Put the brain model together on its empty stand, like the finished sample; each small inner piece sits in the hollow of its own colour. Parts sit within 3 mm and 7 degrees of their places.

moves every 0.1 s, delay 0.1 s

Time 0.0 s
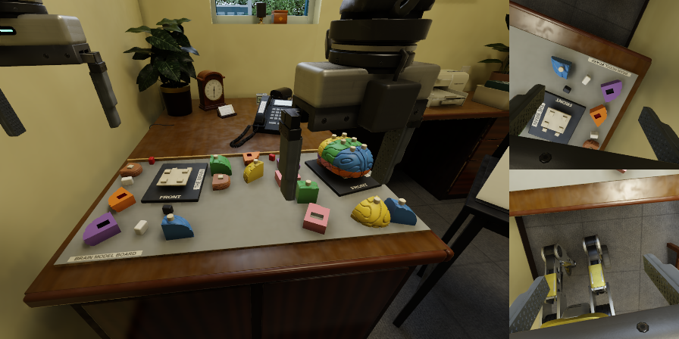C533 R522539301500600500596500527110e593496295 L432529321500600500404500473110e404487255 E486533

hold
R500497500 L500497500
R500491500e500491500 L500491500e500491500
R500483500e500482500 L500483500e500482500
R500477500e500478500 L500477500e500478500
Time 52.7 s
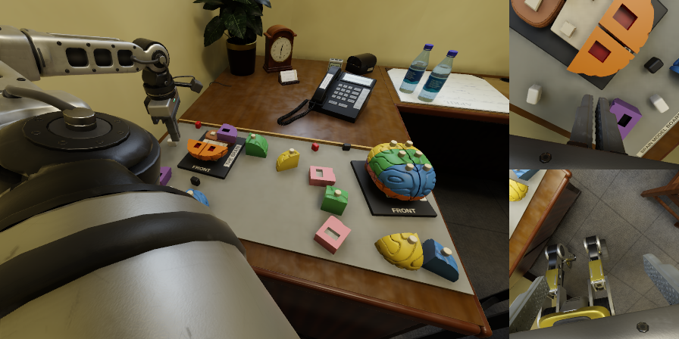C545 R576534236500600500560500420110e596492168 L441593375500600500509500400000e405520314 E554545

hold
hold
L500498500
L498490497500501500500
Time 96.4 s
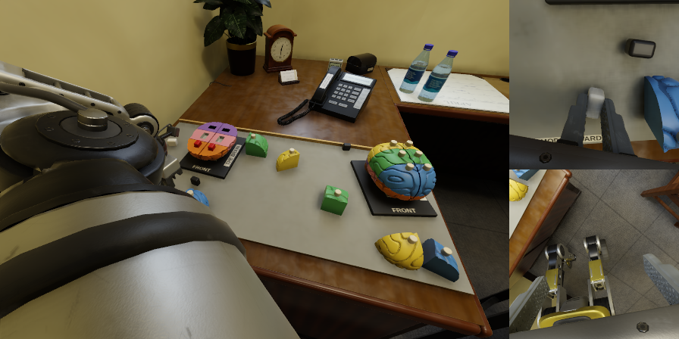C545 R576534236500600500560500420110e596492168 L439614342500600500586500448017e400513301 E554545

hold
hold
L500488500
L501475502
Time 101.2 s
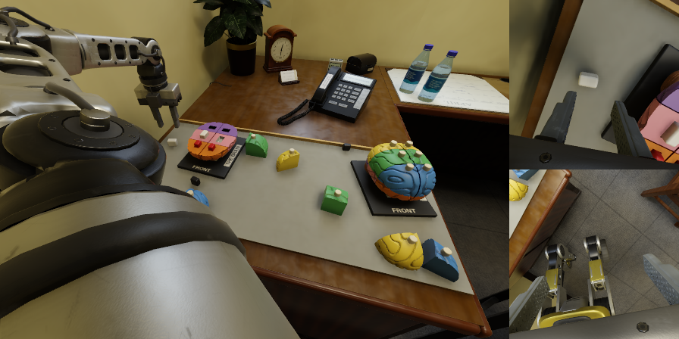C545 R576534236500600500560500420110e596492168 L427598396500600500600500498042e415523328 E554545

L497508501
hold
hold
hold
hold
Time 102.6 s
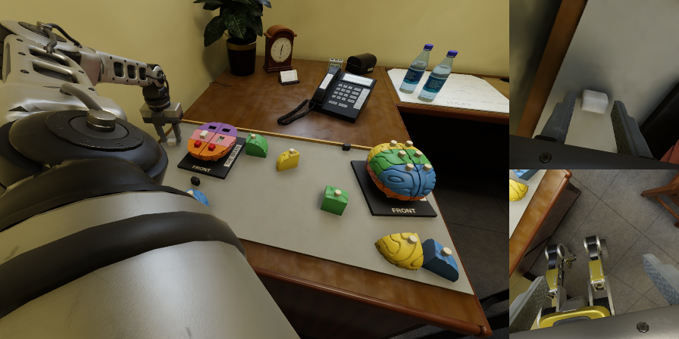C545 R576534236500600500560500420110e596492168 L425613397500600500600500500042e419527332 E554545

hold
L500499500500500500460
L500499500500500500460
L500500500500500500471
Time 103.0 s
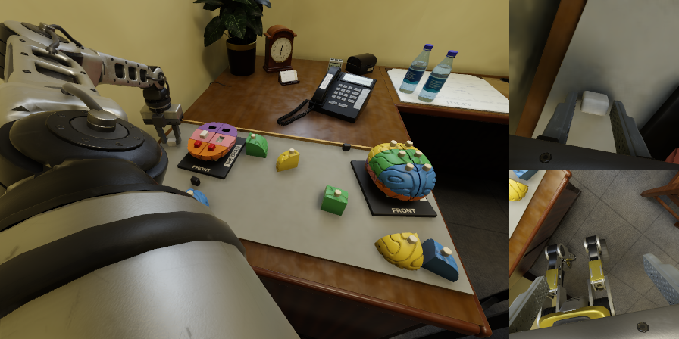C545 R576534236500600500560500420110e596492168 L425614397500600500600500500029e419527332 E554545

hold
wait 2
L501486500500499500500
L505472499500496500500
L516462494500486500500
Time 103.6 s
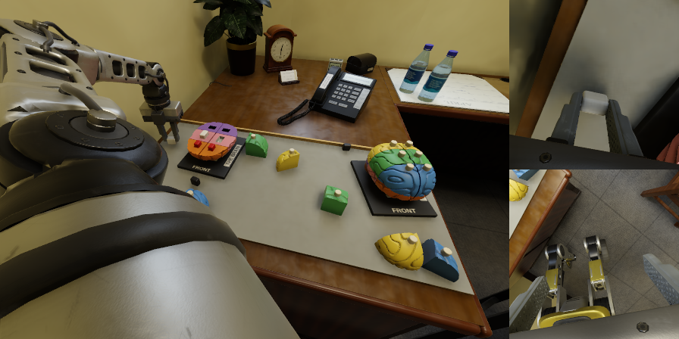C545 R576534236500600500560500420110e596492168 L425610397500600500600500501029e419527331 E554545

L529460491500476500500
L537466489500470500500
L540476488499467500500e497499496
L541484487499466500500
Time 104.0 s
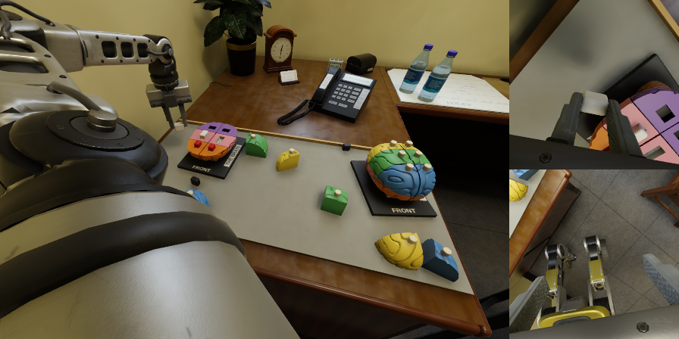C545 R576534236500600500560500420110e596492168 L439594393500600501593500537029e415522327 E554545

L542489487500466499500
L542494487500465499500
L541499488499466499500
L537506489499468500500
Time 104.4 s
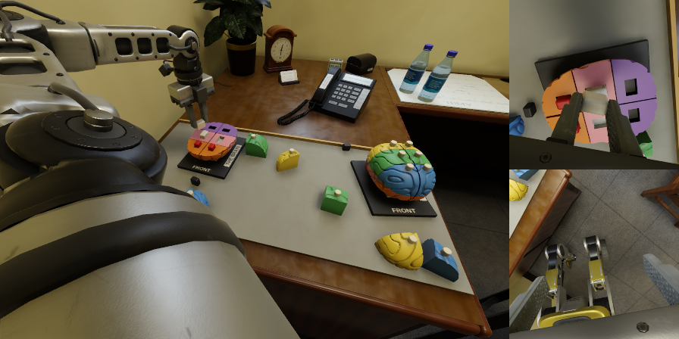C545 R576534236500600500560500420110e596492168 L457590388500600501562499579029e416523329 E554545

L532511490500472500500
L522514493500482499500
L511514497500491499500
L504509499
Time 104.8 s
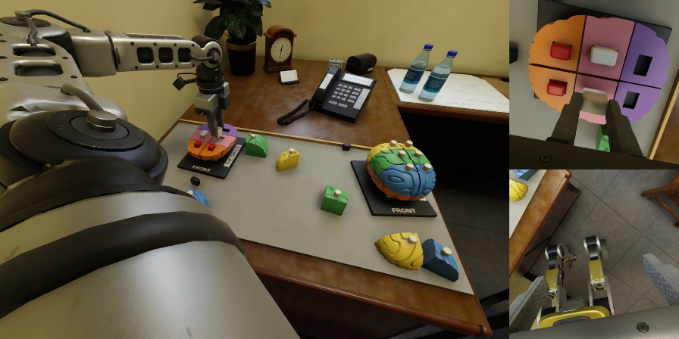C545 R576534236500600500560500420110e596492168 L469595384500600500532500595029e420525333 E554545

hold
hold
hold
L499502500
L500504500
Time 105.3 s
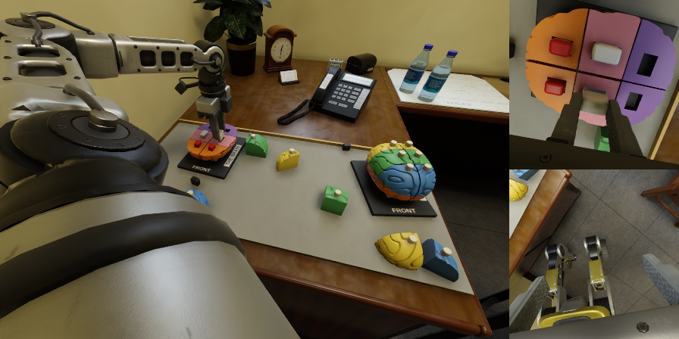C545 R576534236500600500560500420110e596492168 L470596384501600500530499595029e421526333 E554545

L500505501
L500505501
L500505500
L500505499
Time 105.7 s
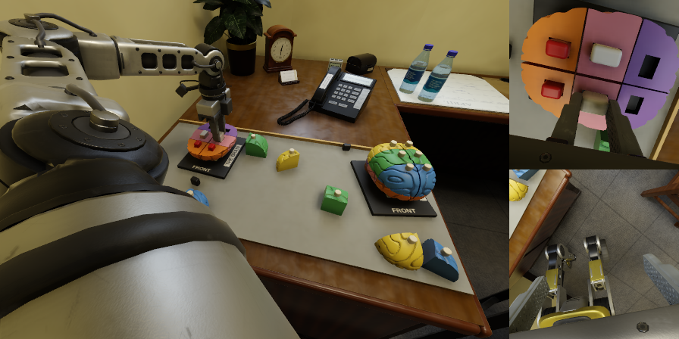C545 R576534236500600500560500420110e596492168 L469599385501600500530499595029e421526333 E554545

L500505500
L500504500
L500502500
hold
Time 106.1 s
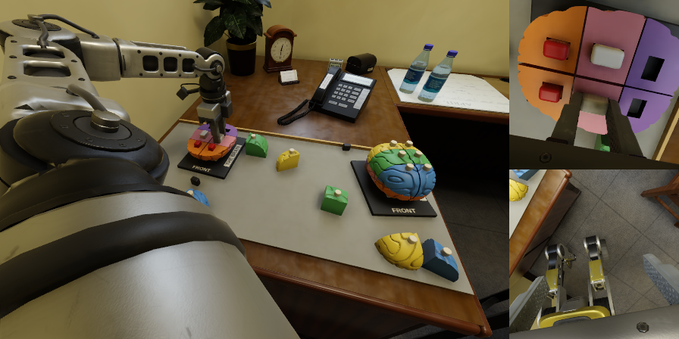C545 R576534236500600500560500420110e596492168 L470600384501600501530499595029e421526334 E554545

hold
L500501500500500500510
L500501500500500500509
hold
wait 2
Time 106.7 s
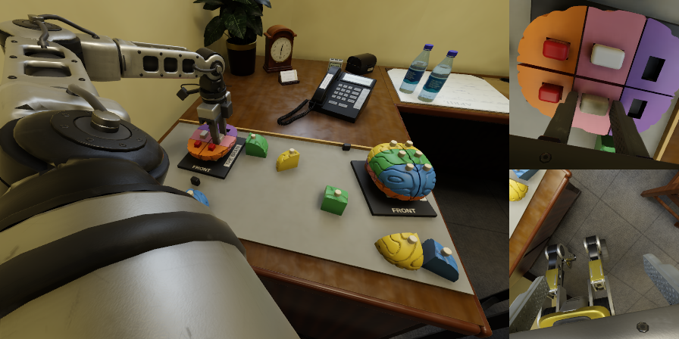C545 R576534236500600500560500420110e596492168 L470601384501600500530499595038e421526334 E554545

hold
L499489499
L497479494
L489479478500502500500
L481485461500505500500e473481472
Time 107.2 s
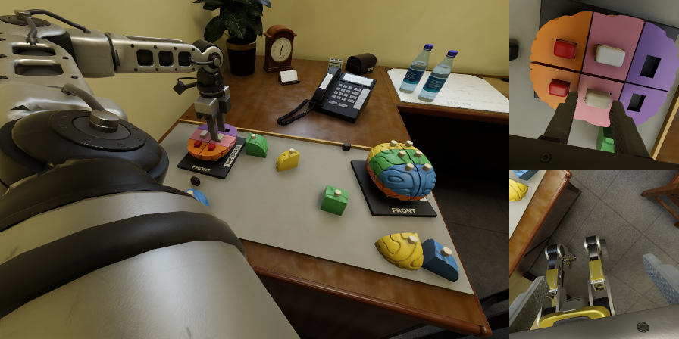C545 R576534236500600500560500420110e596492168 L468595382501600501531499595038e420525332 E554545

L475495451500506501500e469481464
L474504448499506500490e473479462
L477513454499506500500e481481468
L482519464499504500500
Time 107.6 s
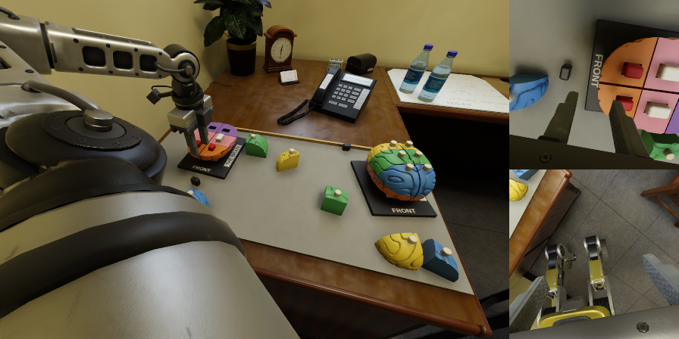C545 R576534236500600500560500420110e596492168 L458594361500600501539499592028e408516318 E554545

L490519478499502500500
L495516490
L498509497
L500503500500501500500
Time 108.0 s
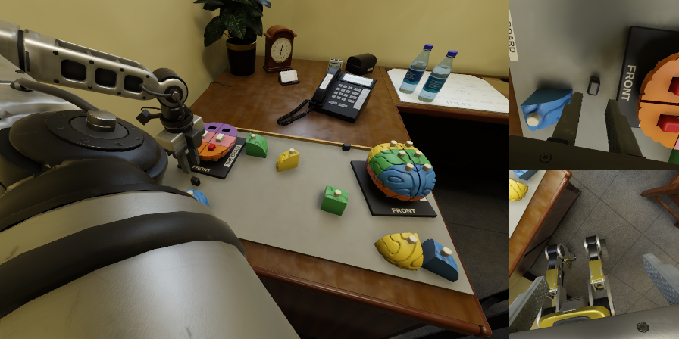C545 R576535236500600500560500420110e596492168 L454601353500600500542500591028e405512312 E554545

L500500500
hold
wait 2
L500502500
L500509500500499500500
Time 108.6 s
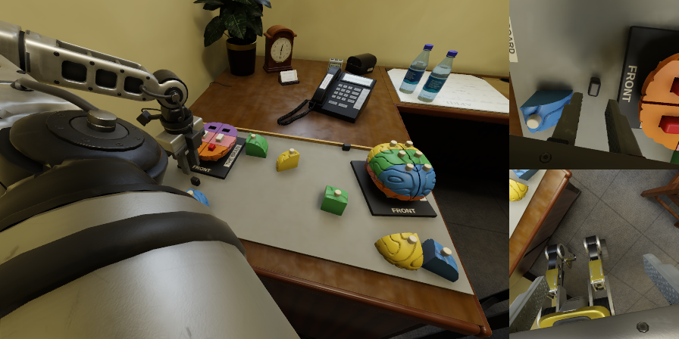C545 R576535236500600500560500420110e596492168 L454602353500600500542500591028e405512312 E554545

L500517500
L500522500
L500523500
L500518500
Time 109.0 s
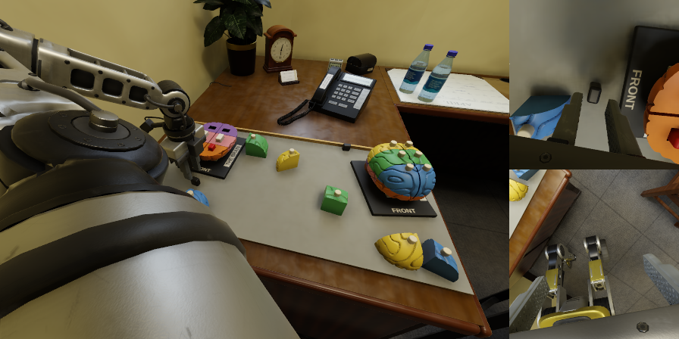C545 R576535236500600500560500420110e596492168 L455608353500600500542500591028e407514315 E554545

L500512500
L500506500
L500502500
hold
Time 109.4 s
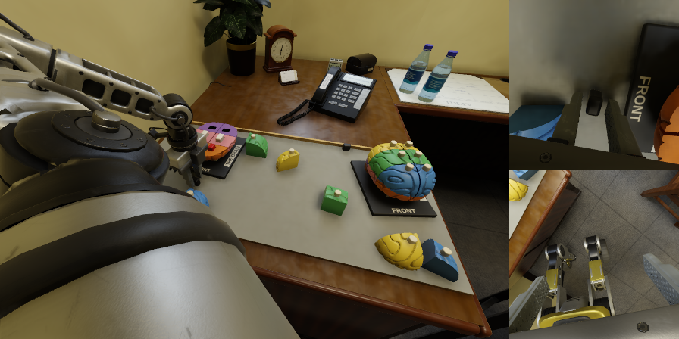C545 R576535236500600500560500420110e596492168 L455614353500600500542500591028e408515318 E554545

L500500500500500500472
hold
hold
hold
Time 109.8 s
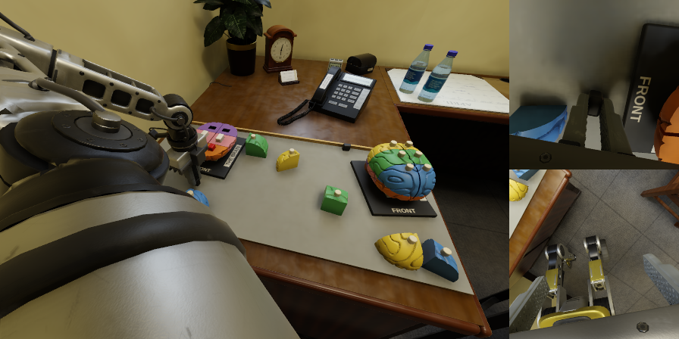C545 R576535236500600500560500420110e596492168 L455614353500600500542500591015e408515318 E554545

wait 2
L500489500
L500476502e493496488
L501464509500499500500e493497488
L503457520500498500500e496498493
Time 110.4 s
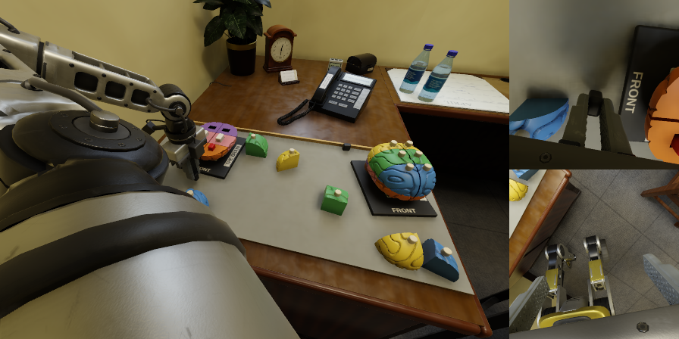C545 R576534236500600500560500420110e596492168 L455607353500600500541500591015e407514316 E554545

L505461533500498500500e503504506
L507470543499497500500e509512518
L508480551500496500500
L509489554500496500500
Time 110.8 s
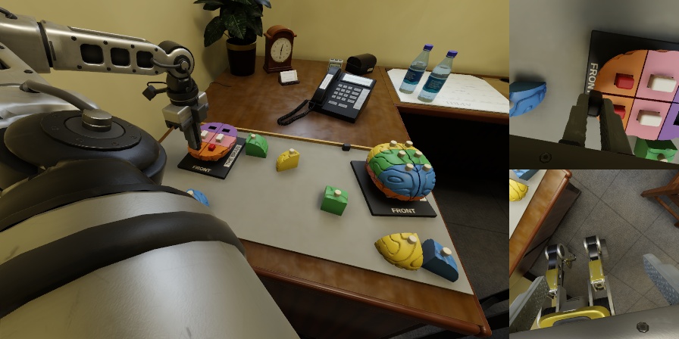C545 R576535236500600500560500420110e596492168 L457591369500600499537500593015e408516317 E554545

L509497554500496500500
L508504552501496501500
L507511545501497501500
L505514535501498500500
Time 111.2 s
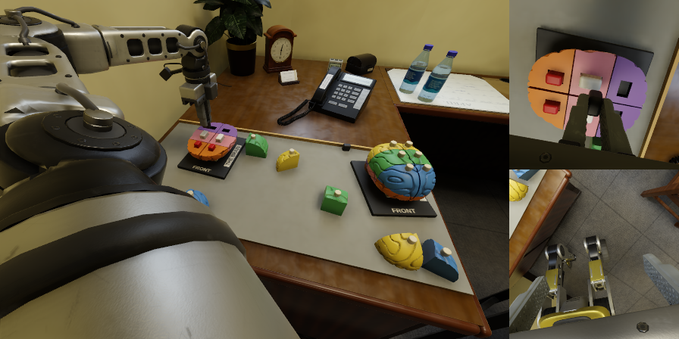C545 R576535236500600500560500420110e596492168 L460591392500600499532501595015e419525331 E554545

L503514521
L501512511502499501500
L500508505
hold
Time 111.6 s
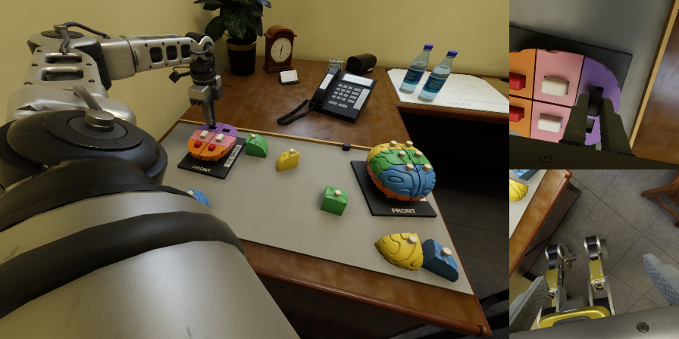C545 R576535236500600500560500420110e596492168 L461596400500600500530500595015e426530338 E554545

hold
hold
L500501499
L500503499
L500504500
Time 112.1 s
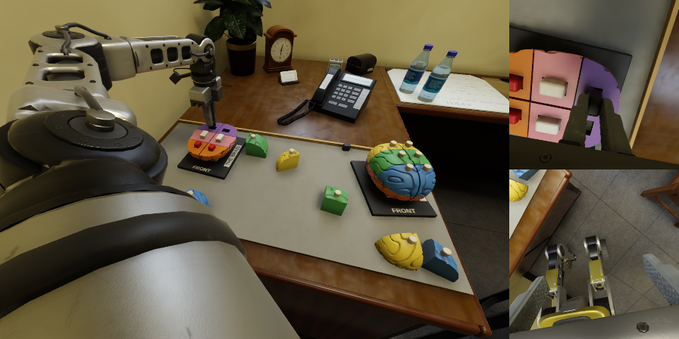C545 R576535236500600500560500420110e596492168 L461597400500600500530500595015e427530338 E554545

L500505500
L500505500
L500505500
L500505500
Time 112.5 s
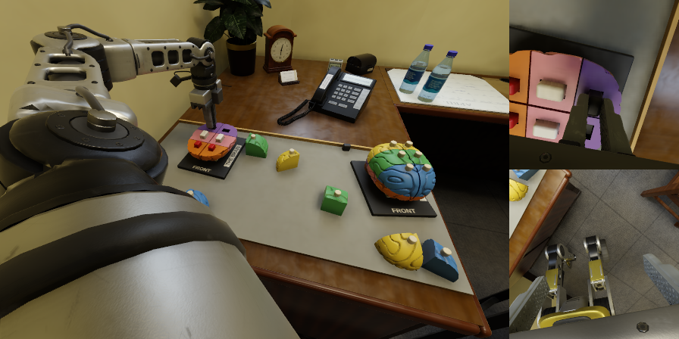C545 R576535236500600500560500420110e596492168 L461599400500600500530500595015e427531338 E554545

L500505500
L500504500
hold
hold
L500501500499500500510
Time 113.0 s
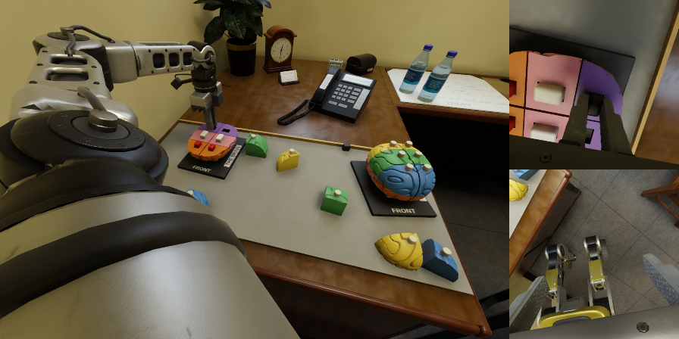C545 R576535236500600500560500420110e596492168 L461601400500600500530500595015e427531338 E554545

L500501500499500500509
hold
hold
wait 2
L500488500
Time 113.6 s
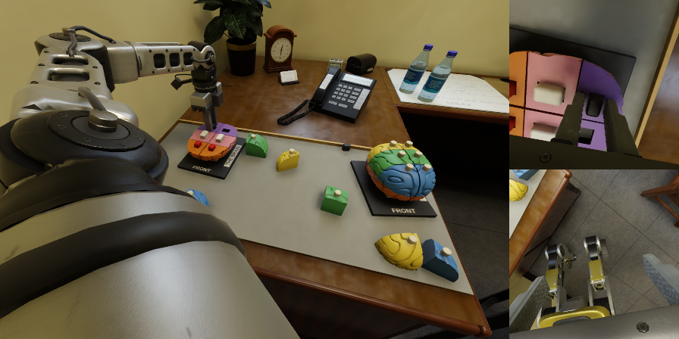C545 R576535236500600500560500420110e596492168 L461601400500600500530500595024e427531338 E554545

L502475500500499500500
L510463500500496500500
L519457499500492500500
L531461499500487500500
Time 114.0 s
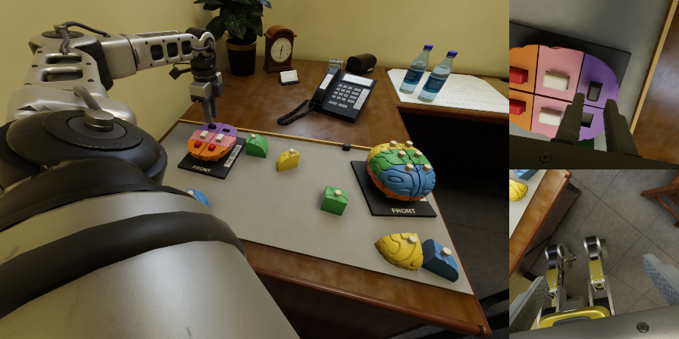C545 R576535236500600500560500420110e596492168 L463591400500600500528500596024e427530338 E554545

L540471499500483500500
L541485499500483500500
L534496499500485500500
L523504499500490500500
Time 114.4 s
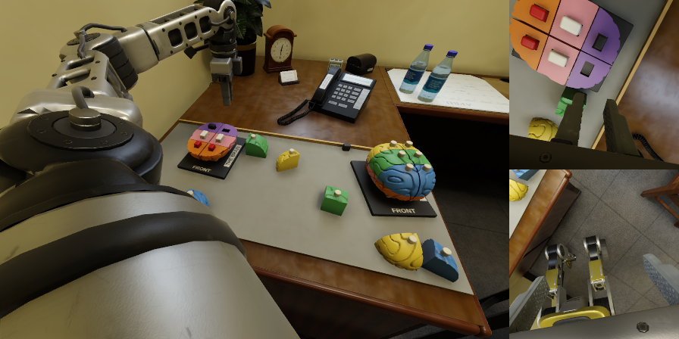C545 R576535236500600500560500420110e596492168 L478578400500600500505500600024e435533343 E554545

L512508499500495500500
L505506500
hold
L500500500
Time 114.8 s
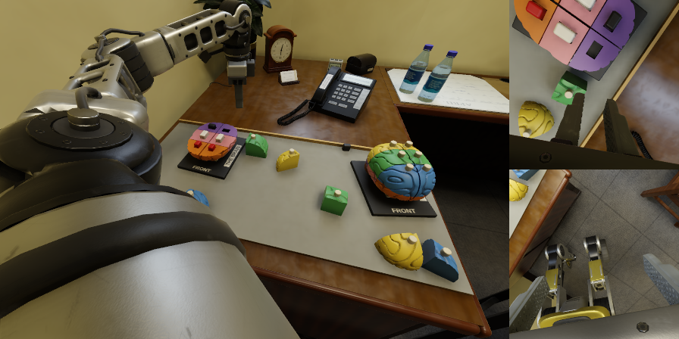C545 R576535236500600500560500420110e596492168 L485580400500600500495500600024e440534345 E554545

hold
B500500499
B500500490
B500500476
L501500500 B500500468
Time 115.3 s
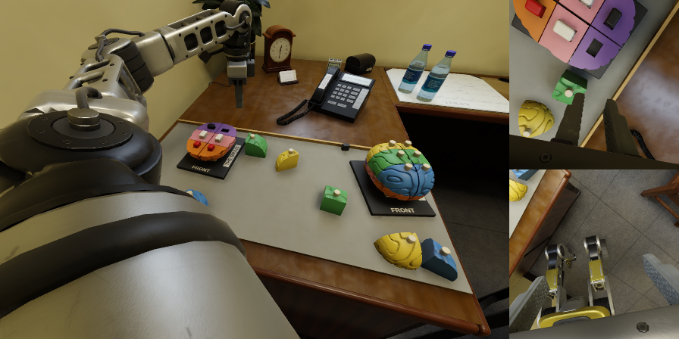C545 R576535236500600500560500420110e596492168 L485580400500600500495500600024e440534344 E554545

B500500474
hold
hold
hold
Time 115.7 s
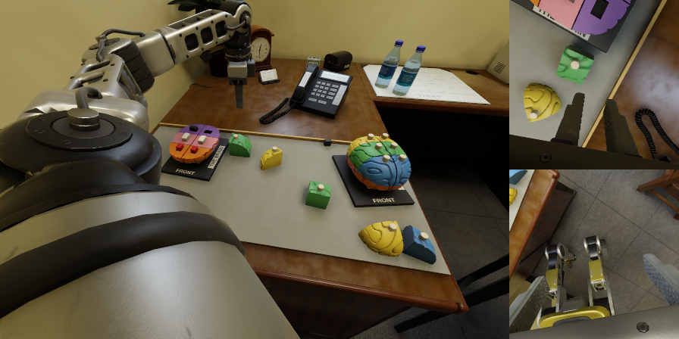C545 R576535236500600500560500420110e596492168 L485580400500600500495500600024e440534345 E554545

hold
hold
L503489500
L510478500500500498504
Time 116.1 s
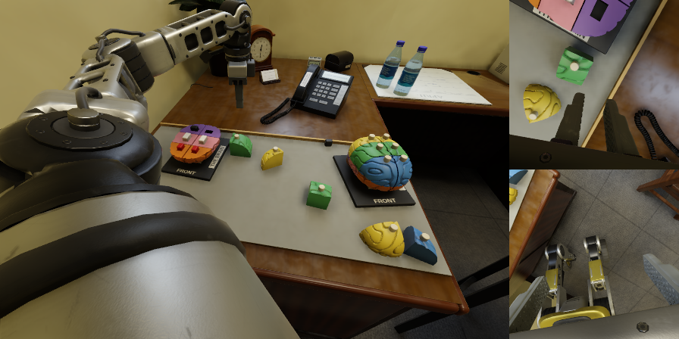C545 R576535236500600500560500420110e596492168 L485580400500600500495500600024e440534345 E554545

L531478499500500494500
L552485498500500491500
L564493498500500489500
L567500498500500488500
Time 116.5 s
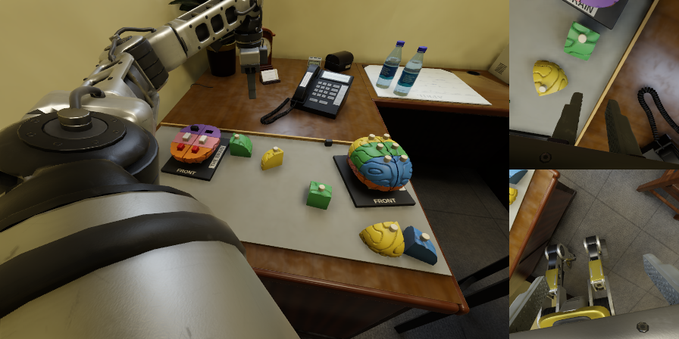C545 R576535236500600500560500420110e596492168 L498572400508600500495500600028e447535347 E554545

L567506498501500488500
L566511498501500488500
L564517498500500488500
L561523499500499488500
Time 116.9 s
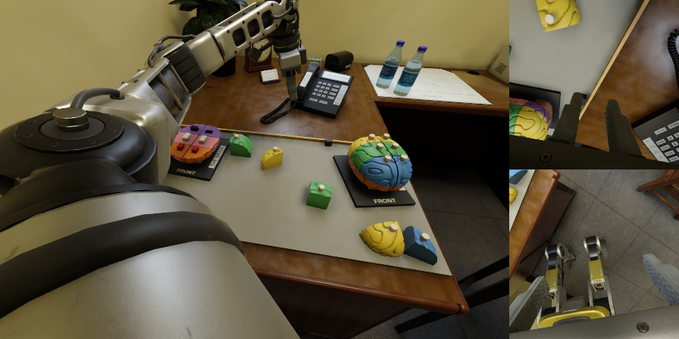C545 R576535236500600500560500420110e596492168 L527574400526597501496500600028e464538350 E554545

L557531499501499489500
L551537499501500490500
L538539499501500492500
L523539500501500495500
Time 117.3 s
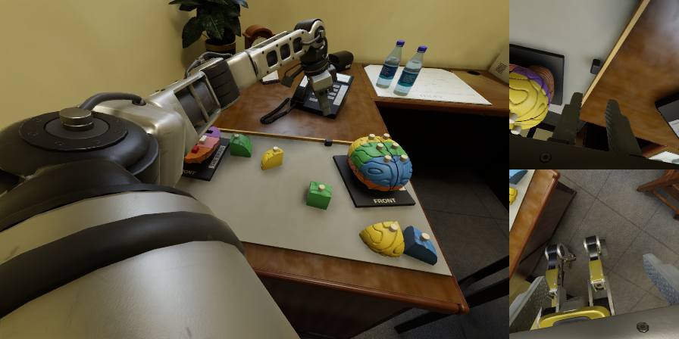C545 R576535236500600500560500420110e596492168 L553586400541591501495501600028e479544348 E554545

L511531501
L504521501
L501511500
hold
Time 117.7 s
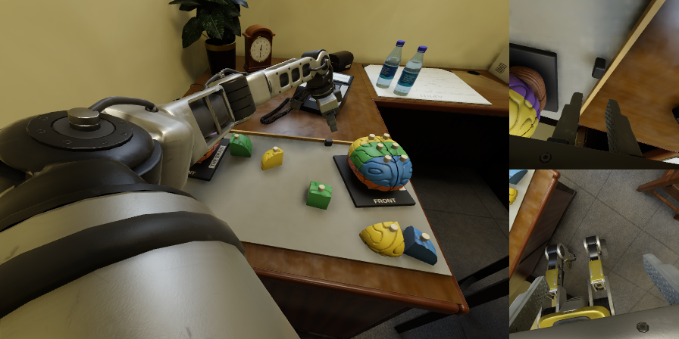C545 R576535236500600500560500420110e596492168 L559600400545589502495500600028e485549346 E554545

hold
hold
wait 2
L499502500
L500509500
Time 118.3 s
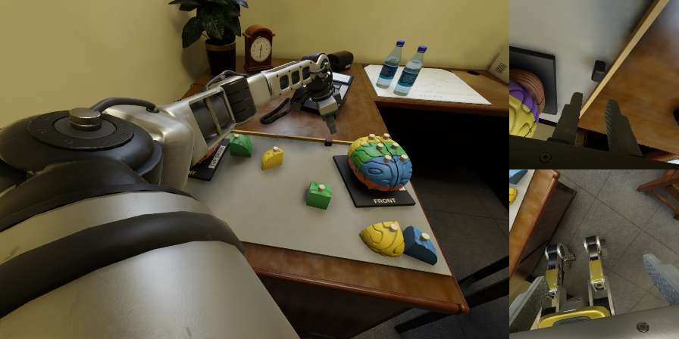C545 R576535236500600500560500420110e596492168 L559601400545589502495500600028e485550346 E554545

L501517501
L501523500
L501523500
L500518500
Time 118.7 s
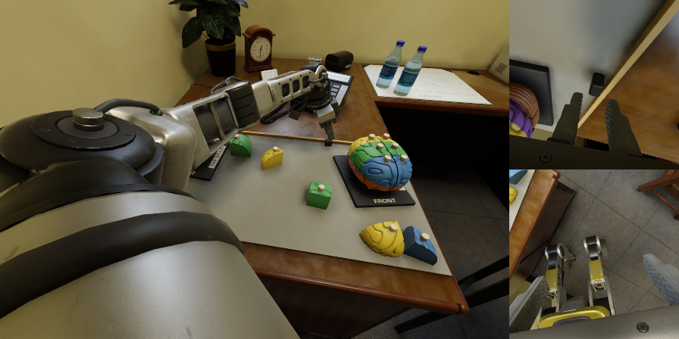C545 R576535236500600500560500420110e596492168 L560609400545589502495500600028e487552345 E554545

L500513500
L500507500
hold
hold
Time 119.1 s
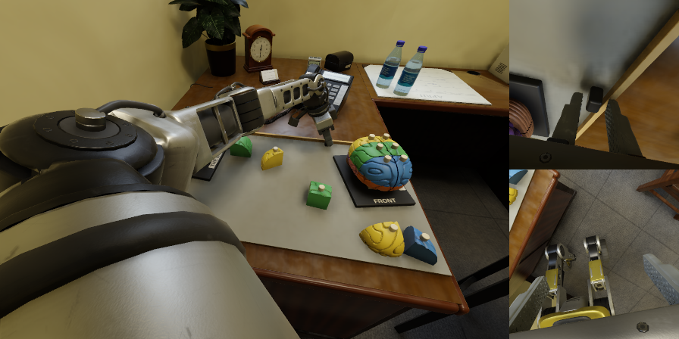C545 R576535236500600500560500420110e596492168 L560613400545589502495500600028e490553343 E554545

hold
L500500500500500500472
hold
hold
hold
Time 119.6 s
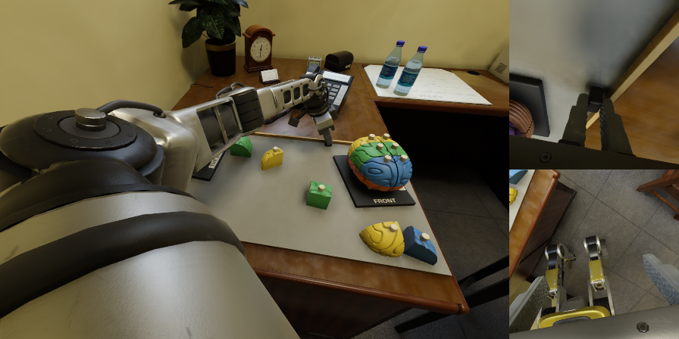C545 R576535236500600500560500420110e596492168 L560613400545589502495500600015e490554343 E554545

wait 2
L499487500
L495472500
L480462500500501499500
L464460499500503499500
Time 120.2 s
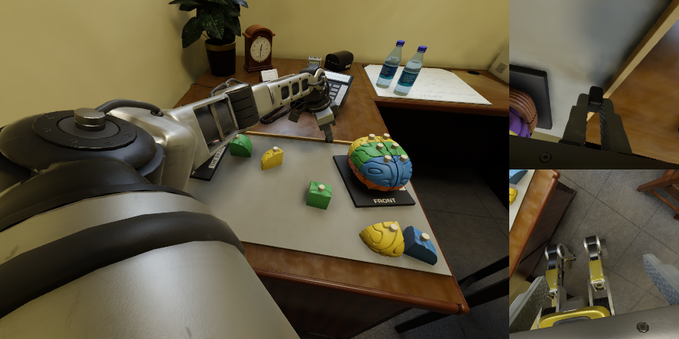C545 R576535236500600500560500420110e596492168 L559607400545589502495500600015e486552345 E554545

L451466499499504500500
L445473498499505500500
L441480498499505500500
L438484497499505500500
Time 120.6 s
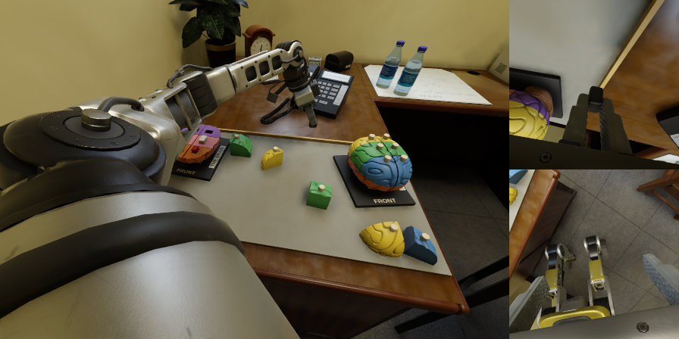C545 R576535236500600500560500420110e596492168 L539592399546589500500499600015e463548348 E554545

L437488497499505500500
L437491498500505500500
L437494498500505500500
L437496498499505500500
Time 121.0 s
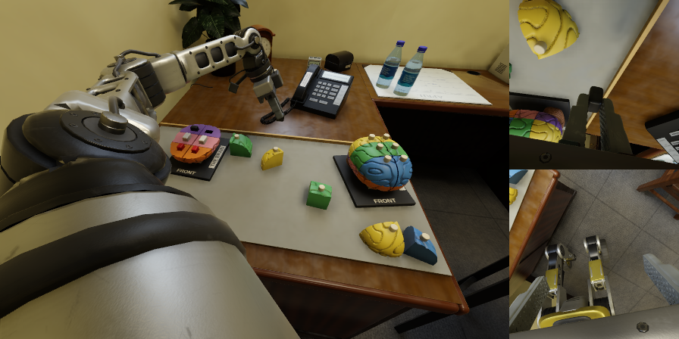C545 R576535236500600500560500420110e596492168 L512587397545589497507499600015e440541344 E554545

L438499498499506500500
L437502498500505501500
L438505499500505501500
L440508499500505500500
